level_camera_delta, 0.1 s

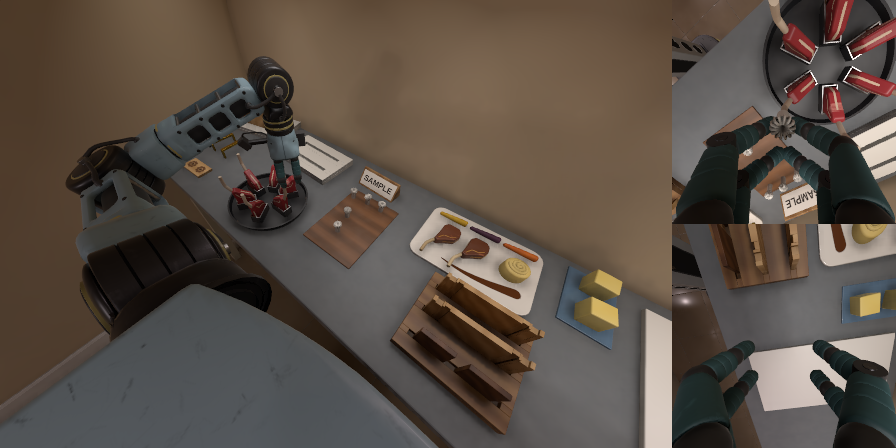R 441 311 -20, 0 100 0, 76 0 65, 59, tips 19 -38 131, 19 38 131, -19 37 131, -19 -37 131. L -117 378 446, 0 100 0, -23 0 97, 9, tips 18 11 130, 19 -14 131, -19 -6 130, -19 6 130. Base. Head 41 52. Camera 530, 0 79 62, 100 0 0

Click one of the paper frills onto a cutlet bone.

R500500500500500500501t500500500i500500500m500501500r500499500 L500505500500500500491t500495498i500510496m500508496r500493497 E500500
